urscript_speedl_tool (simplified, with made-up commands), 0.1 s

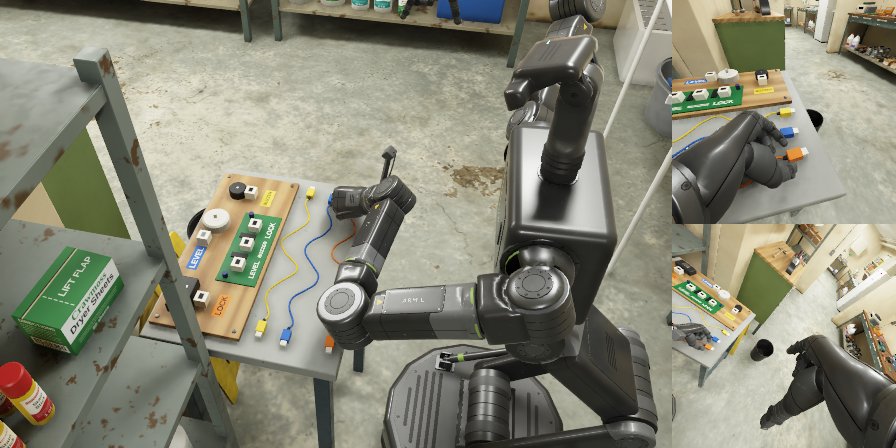R 199 639 1195, 0 100 0, -98 0 22, 72, tips 15 -12 123, 15 106 124, 6 44 74, -10 40 66, -21 39 60. L 26 1028 1015, 7 82 57, 99 0 -12, 16, tips 15 -25 124, 16 -69 125, 6 -44 74, -10 -41 66, -21 -39 59. Base. Camera 1910, -1 74 68, 100 1 0

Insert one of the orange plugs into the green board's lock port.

right: speedl(in_tool([0.000, 0.000, 0.000, 0.00, 0.00, 0.00]), a=5)
right: rq_move(65)
right: set_thumb([0.000, 0.000, 0.000])
right: set_index([0.000, 0.000, 0.000])
right: set_middle([0.000, 0.000, 0.000])
right: set_ring([0.000, 0.000, 0.000])
right: set_little([0.000, 0.000, 0.000])
left: speedl(in_tool([-0.003, -0.003, 0.015, 0.00, 0.00, 0.00]), a=5)
left: rq_move(225)
left: set_thumb([0.000, 0.000, 0.000])
left: set_index([0.000, 0.010, -0.002])
left: set_middle([0.000, 0.000, 0.000])
left: set_ring([0.000, 0.000, 0.000])
left: set_little([0.000, 0.000, 0.000])
set_base([0.000, 0.000, 0.00])
